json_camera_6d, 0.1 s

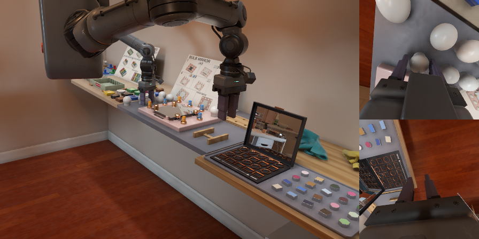R 144 -16 967, -5 94 33, -80 16 -58, 30. L -185 -99 1794, -5 94 33, 60 -24 76, 56. Base. Camera 543, 5 -94 -33
{"right": {"position": [0.144, -0.016, 0.967], "rotation": [0.597, 0.292, -0.747, -0.801, 0.164, -0.575], "gripper": 0.030}, "left": {"position": [-0.185, -0.099, 1.794], "rotation": [-0.798, -0.234, 0.555, 0.601, -0.238, 0.763], "gripper": 0.056}, "base": [0.000, 0.000, 0.000]}

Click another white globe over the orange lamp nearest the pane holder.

{"right": {"position": [0.144, -0.016, 0.967], "rotation": [0.597, 0.292, -0.747, -0.801, 0.165, -0.576], "gripper": 0.030}, "left": {"position": [-0.185, -0.098, 1.795], "rotation": [-0.798, -0.233, 0.556, 0.601, -0.239, 0.762], "gripper": 0.056}, "base": [0.000, 0.000, 0.000]}
